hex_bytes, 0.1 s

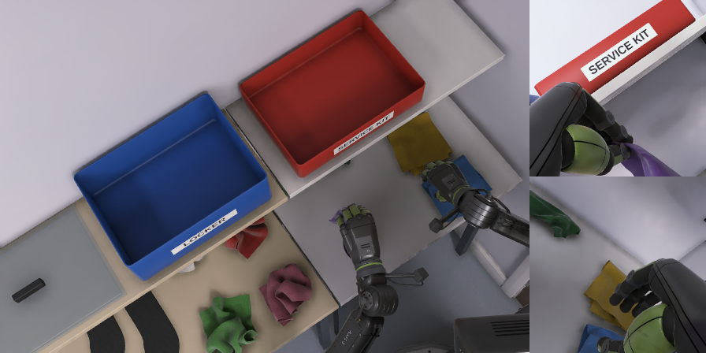R 256 1822 684, -10 97 22, -45 -24 86, 37, tips 15 21 125, 21 73 126, 4 73 125, -12 73 122, -28 75 109. L 57 1618 554, -17 64 75, 14 77 -62, 0, tips 14 -39 125, 22 -49 125, 3 -48 125, -12 -47 122, -28 -49 109. Base. Camera 1932, -9 92 37, 100 10 0

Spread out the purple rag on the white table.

8008008008008008009E780080080080080080080080080080080080080080080080B7B97CA83A7CA7E4FFF800800800800800800800800800800800800800800800800800800
